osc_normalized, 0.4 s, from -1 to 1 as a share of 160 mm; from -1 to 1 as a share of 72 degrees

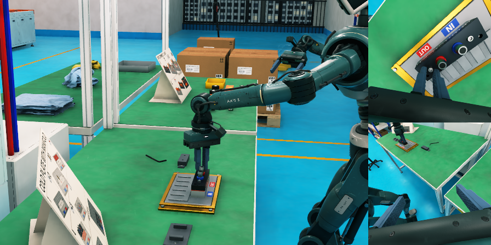R 365 -287 270, 29 77 -57, 94 -35 0, 110. L 446 535 72, -1 -1 -100, 63 78 -1, 15. Base. Camera -86 1964 626, 37 -89 -26, -92 -39 2

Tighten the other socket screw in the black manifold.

[0.000, 0.000, 0.000, 0.000, 0.000, 0.000, -1.00, -0.028, -0.009, 0.003, -0.005, -0.003, -0.707, 1.00, 0.000, 0.000, 0.000]
